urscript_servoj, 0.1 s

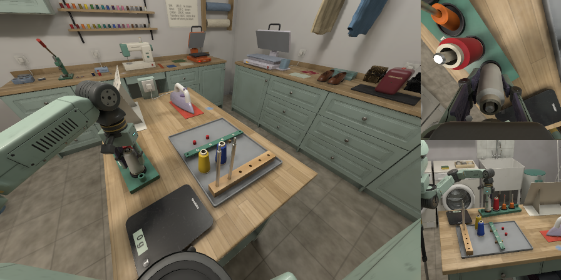R joints -67 103 72 108 72 102 155, 663 83 968, 0 0 -100, -34 -94 0, 43. Torso joints 616. Base. Head -24 40. Camera 234 -34 1355, 70 -31 -64, -40 -91 0
servoj([-1.1719, 1.7996, 1.2592, 1.8894, 1.2516, 1.7820, 2.7032])
rq_move(164)
set_torso([0.616])
set_base([0.000, 0.000, 0.0000])
set_head([-0.4164, 0.6967])

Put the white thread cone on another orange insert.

servoj([-1.1742, 1.7964, 1.2623, 1.8911, 1.2555, 1.7804, 2.7055])
rq_move(183)
set_head([-0.4142, 0.6964])
